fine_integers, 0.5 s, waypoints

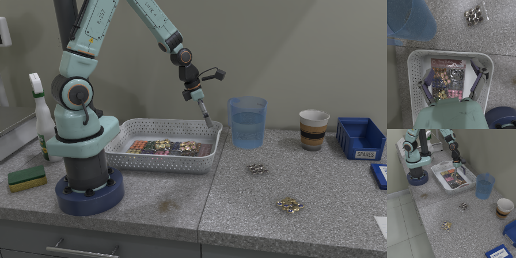R 268 247 132, 32 11 -94, 33 -94 0, 78. Camera 451 -690 521, -22 89 -40, 97 22 -4
26780,24695,13169,-30000,-5082,-5241,7841

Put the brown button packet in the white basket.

37952,19750,8428,-30788,-745,-5769,7995
